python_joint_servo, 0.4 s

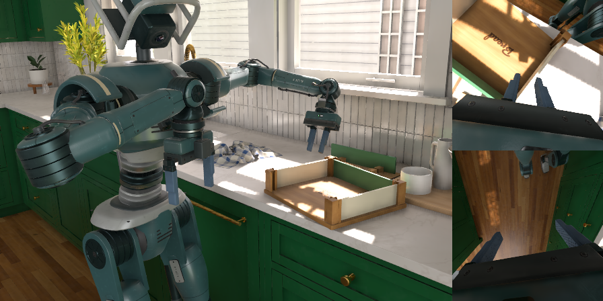R joints 86 52 -72 135 -81 102 -96, 306 -174 199, 0 0 -100, 0 100 0, 110. L joints 79 100 -88 96 -60 85 -99, 306 477 126, -3 -49 -87, -100 3 1, 30. Torso joints 488. Base. Camera 893 -890 545, -55 79 -27, 83 56 -4
right.servo_j([1.509, 0.914, -1.260, 2.363, -1.409, 1.780, -1.682])
right.gripper.move(0.110)
left.servo_j([1.378, 1.742, -1.540, 1.672, -1.042, 1.489, -1.728])
left.gripper.move(0.030)
torso.move(0.488)
base.move(0.000, 0.000, 0.000)

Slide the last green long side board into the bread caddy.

right.servo_j([1.508, 0.915, -1.261, 2.362, -1.410, 1.780, -1.683])
left.servo_j([1.347, 1.638, -1.513, 1.308, -1.005, 1.346, -1.469])
